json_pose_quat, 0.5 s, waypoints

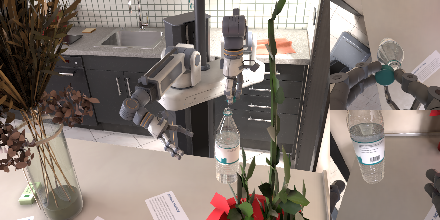R 460 -395 171, 66 58 -48, 68 -73 5, 122, tips 0 -70 146, 12 69 147, -12 69 147. L 540 -238 355, 2 0 -100, 56 -83 1, 21, tips 0 22 145, 12 -14 146, -12 -20 146. Camera 1329 -845 918, -78 35 -52, 45 89 -9
{"right": {"position": [0.460, -0.395, 0.171], "rotation": [0.164, -0.797, -0.327, -0.480], "gripper": 0.122, "thumb": [0.000, -0.070, 0.146], "index": [0.012, 0.069, 0.147], "middle": [-0.012, 0.069, 0.147]}, "left": {"position": [0.540, -0.238, 0.355], "rotation": [0.005, 0.955, 0.295, 0.008], "gripper": 0.021, "thumb": [0.000, 0.022, 0.145], "index": [0.012, -0.014, 0.146], "middle": [-0.012, -0.020, 0.146]}}

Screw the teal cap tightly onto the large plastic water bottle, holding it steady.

{"right": {"position": [0.484, -0.333, 0.165], "rotation": [0.211, -0.781, -0.360, -0.466]}, "left": {"position": [0.536, -0.242, 0.354], "rotation": [0.005, 0.956, 0.294, 0.006], "gripper": 0.007, "thumb": [0.000, 0.010, 0.141], "index": [0.012, -0.006, 0.143], "middle": [-0.012, -0.010, 0.143]}}
